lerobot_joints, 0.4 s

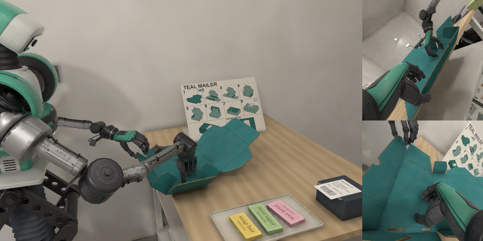R joints 48 20 -52 70 69 -62 -45, 530 -17 17, 1 0 -100, 28 96 0, 44, tips 15 17 124, 21 76 125, 4 76 125, -13 77 122, -28 78 109. L joints -29 44 -3 125 48 -16 -25, 395 200 46, 51 -16 -85, -67 55 -50, 44, tips 15 -18 124, 21 -76 126, 4 -77 125, -13 -77 122, -27 -79 109. Torso joints 318. Base. Camera 271 -985 624, 25 91 -35, 96 -28 -5
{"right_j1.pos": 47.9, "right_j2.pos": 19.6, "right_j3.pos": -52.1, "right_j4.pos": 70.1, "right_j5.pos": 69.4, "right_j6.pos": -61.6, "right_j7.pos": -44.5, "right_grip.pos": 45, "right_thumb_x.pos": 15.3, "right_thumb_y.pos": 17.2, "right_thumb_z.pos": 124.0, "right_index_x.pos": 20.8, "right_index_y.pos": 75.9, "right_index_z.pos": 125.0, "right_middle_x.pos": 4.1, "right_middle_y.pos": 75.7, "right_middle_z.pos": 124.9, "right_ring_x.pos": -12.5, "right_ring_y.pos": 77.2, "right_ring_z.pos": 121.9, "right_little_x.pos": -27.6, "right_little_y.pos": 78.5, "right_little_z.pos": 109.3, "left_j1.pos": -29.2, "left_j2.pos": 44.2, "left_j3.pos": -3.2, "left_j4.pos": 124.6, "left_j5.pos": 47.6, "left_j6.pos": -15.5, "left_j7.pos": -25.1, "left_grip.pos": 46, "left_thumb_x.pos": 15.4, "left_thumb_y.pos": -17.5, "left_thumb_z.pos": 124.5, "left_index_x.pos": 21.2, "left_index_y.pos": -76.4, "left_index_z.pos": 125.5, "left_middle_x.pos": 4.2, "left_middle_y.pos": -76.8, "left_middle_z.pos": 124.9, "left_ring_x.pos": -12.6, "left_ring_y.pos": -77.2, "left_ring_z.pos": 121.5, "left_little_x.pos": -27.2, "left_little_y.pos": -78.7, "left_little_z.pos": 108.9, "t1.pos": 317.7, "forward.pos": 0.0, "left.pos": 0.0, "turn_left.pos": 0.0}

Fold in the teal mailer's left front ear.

{"right_j1.pos": 47.3, "right_j2.pos": 19.2, "right_j3.pos": -52.1, "right_j4.pos": 68.8, "right_j5.pos": 69.8, "right_j6.pos": -60.8, "right_j7.pos": -45.9, "right_grip.pos": 30, "right_thumb_x.pos": 15.3, "right_thumb_y.pos": 20.8, "right_thumb_z.pos": 124.0, "right_index_x.pos": 21.0, "right_index_y.pos": 74.6, "right_index_z.pos": 125.1, "right_middle_x.pos": 4.1, "right_middle_y.pos": 75.2, "right_middle_z.pos": 125.0, "right_ring_x.pos": -12.6, "right_ring_y.pos": 77.5, "right_ring_z.pos": 121.8, "right_little_x.pos": -27.6, "right_little_y.pos": 78.5, "right_little_z.pos": 109.3, "left_j1.pos": -21.5, "left_j2.pos": 42.5, "left_j3.pos": -3.1, "left_j4.pos": 125.2, "left_j5.pos": 46.7, "left_j6.pos": -26.2, "left_j7.pos": -20.8, "left_grip.pos": 46, "left_thumb_x.pos": 15.5, "left_thumb_y.pos": -17.6, "left_thumb_z.pos": 124.5, "left_index_x.pos": 21.3, "left_index_y.pos": -76.3, "left_index_z.pos": 125.5, "left_middle_x.pos": 4.2, "left_middle_y.pos": -76.2, "left_middle_z.pos": 124.9, "left_ring_x.pos": -12.6, "left_ring_y.pos": -77.0, "left_ring_z.pos": 121.5, "left_little_x.pos": -27.3, "left_little_y.pos": -78.6, "left_little_z.pos": 109.0, "t1.pos": 317.3, "forward.pos": 0.0, "left.pos": 0.0, "turn_left.pos": 0.0}
